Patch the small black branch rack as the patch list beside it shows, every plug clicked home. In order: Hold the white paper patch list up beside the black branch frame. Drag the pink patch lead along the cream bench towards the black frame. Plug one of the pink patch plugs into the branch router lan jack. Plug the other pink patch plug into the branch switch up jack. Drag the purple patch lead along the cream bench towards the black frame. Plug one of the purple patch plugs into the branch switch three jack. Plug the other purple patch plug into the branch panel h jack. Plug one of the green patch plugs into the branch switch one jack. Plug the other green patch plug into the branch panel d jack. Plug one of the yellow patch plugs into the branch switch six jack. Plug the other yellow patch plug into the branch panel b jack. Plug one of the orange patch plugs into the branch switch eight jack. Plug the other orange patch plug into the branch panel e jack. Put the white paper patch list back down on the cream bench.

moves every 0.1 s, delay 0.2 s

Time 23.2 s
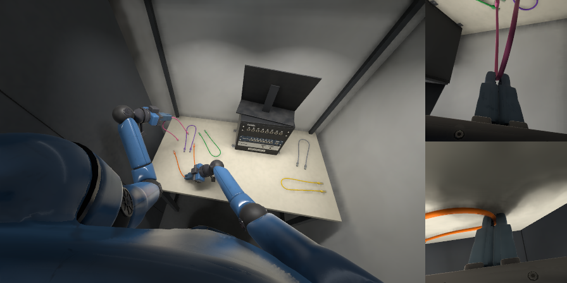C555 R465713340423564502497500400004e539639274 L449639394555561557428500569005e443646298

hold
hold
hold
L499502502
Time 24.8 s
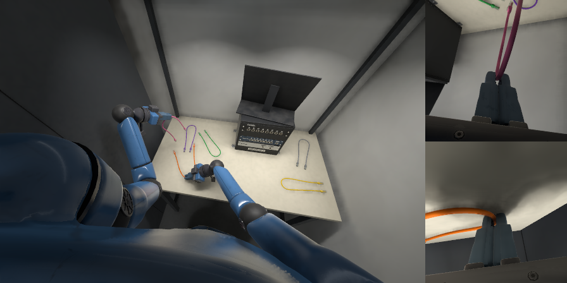C555 R465713340423564502497500400004e539639274 L449639394555561557428500569005e443645298

hold
hold
hold
hold
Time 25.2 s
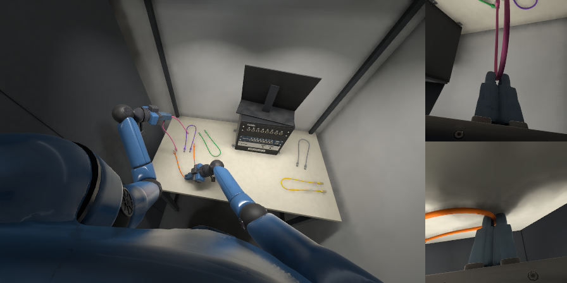C555 R465713340423564502497500400004e539639274 L449639394555561557428500569005e443645298

hold
hold
hold
hold
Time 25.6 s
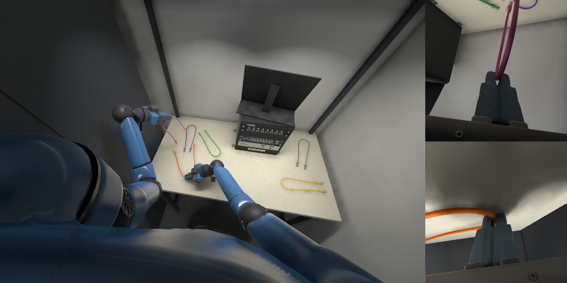C555 R465713340423564502497500400004e539639274 L449639394555561557428500569005e443645298

hold
hold
hold
hold
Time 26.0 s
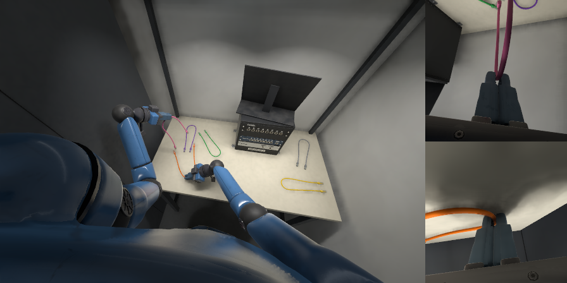C555 R465713340423564502497500400004e539639274 L449639394555561557428500569005e443645298

hold
hold
hold
hold
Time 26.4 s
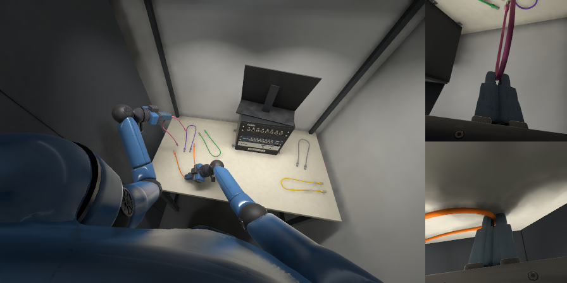C555 R465713340423564502497500400004e539639274 L449639394555561557428500569005e443645298

hold
hold
hold
hold
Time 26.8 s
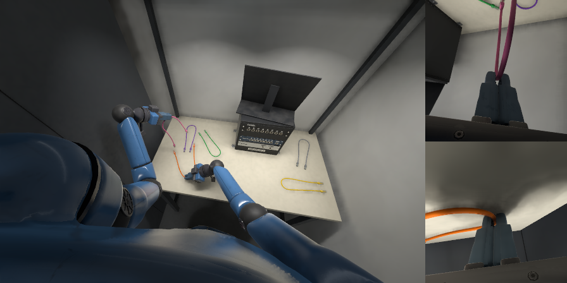C555 R465713340423564502497500400004e539639274 L449639394555561557428500569005e443645298

hold
hold
hold
hold
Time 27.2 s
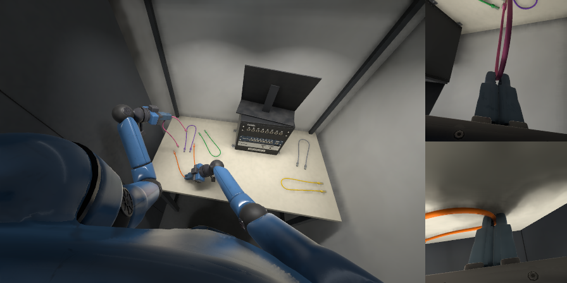C555 R465713340423564502497500400004e539639274 L449639394555561557428500569005e443645298

hold
hold
hold
hold
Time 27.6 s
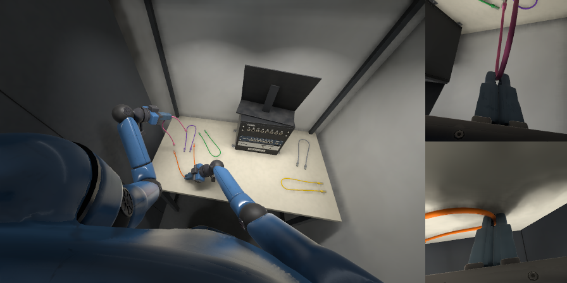C555 R465713340423564502497500400004e539639274 L449639394555561557428500569005e443645298

hold
hold
hold
hold
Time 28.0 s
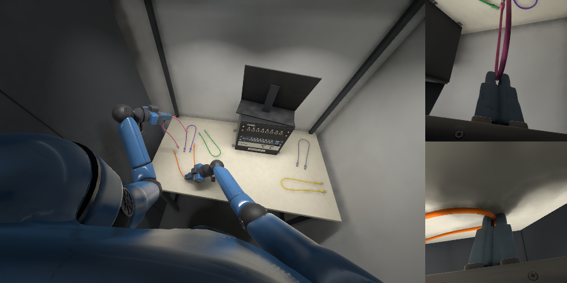C555 R465713340423564502497500400004e539639274 L449639394555561557428500569005e443645298

hold
hold
hold
hold
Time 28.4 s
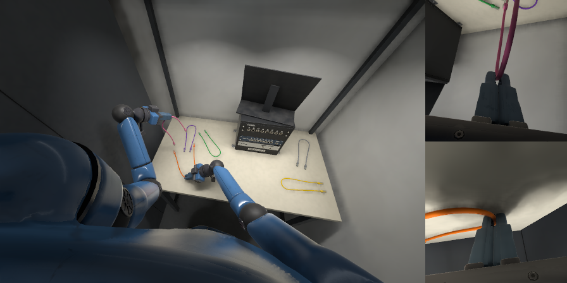C555 R465713340423564502497500400004e539639274 L449639394555561557428500569005e443645298

hold
hold
hold
hold
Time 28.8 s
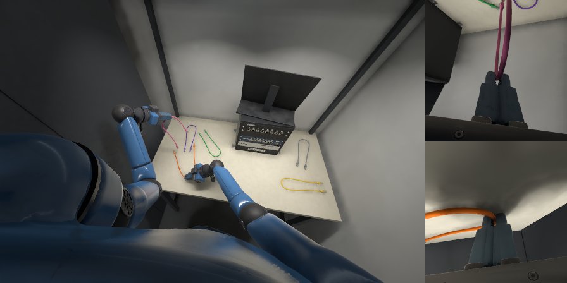C555 R465713340423564502497500400004e539639274 L449639394555561557428500569005e443645298

hold
hold
hold
hold
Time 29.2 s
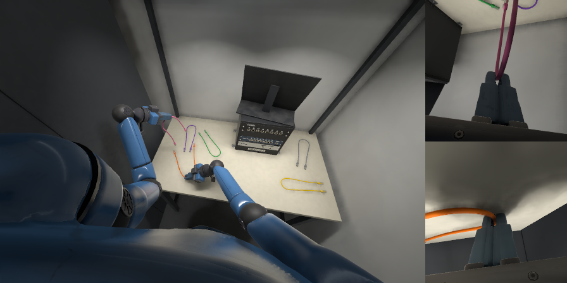C555 R465713340423564502497500400004e539639274 L449639394555561557428500569005e443645298

hold
hold
hold
hold
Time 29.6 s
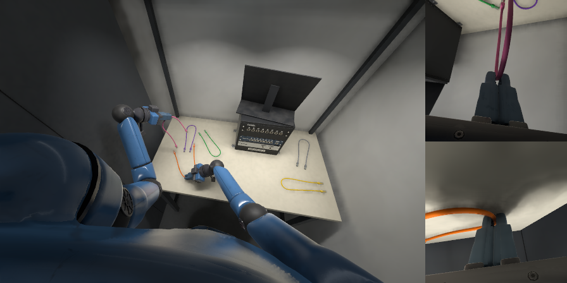C555 R465713340423564502497500400004e539639274 L449639394555561557428500569005e443645298

hold
hold
hold
hold
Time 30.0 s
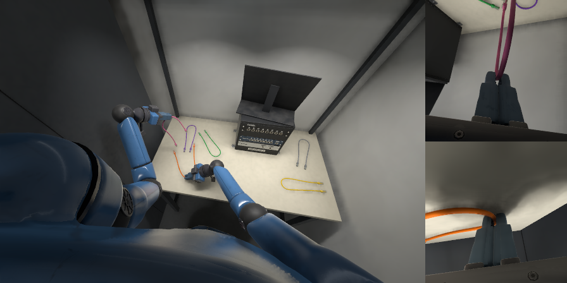C555 R465713340423564502497500400004e539639274 L449639394555561557428500569005e443645298

hold
hold
hold
hold
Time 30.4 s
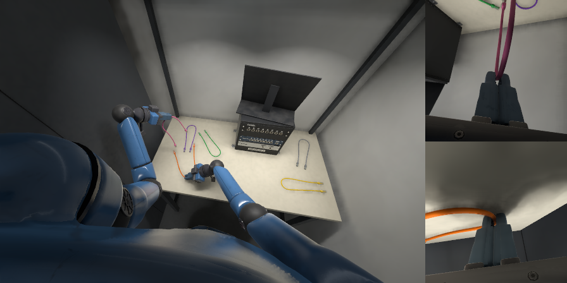C555 R465713340423564502497500400004e539639274 L449639394555561557428500569005e443645298

hold
hold
hold
hold
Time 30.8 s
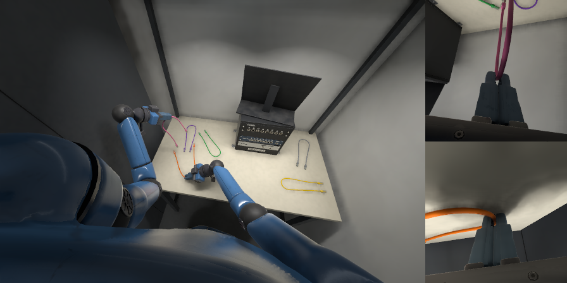C555 R465713340423564502497500400004e539639274 L449639394555561557428500569005e443645298

hold
hold
hold
hold
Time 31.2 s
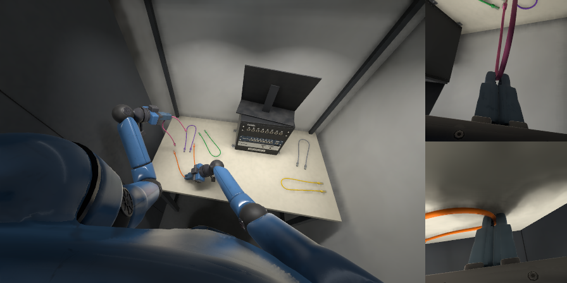C555 R465713340423564502497500400004e539639274 L449639394555561557428500569005e443645298

hold
hold
hold
hold
